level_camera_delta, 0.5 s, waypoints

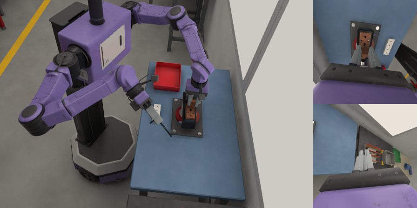R 61 813 609, 65 57 -50, 12 -73 -67, 4. L 231 931 806, -1 100 -1, -99 -1 16, 22. Base. Camera 1980, 5 76 64, 100 -7 0

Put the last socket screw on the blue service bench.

R500500500500500500496 L501559499501500500500 B500500500
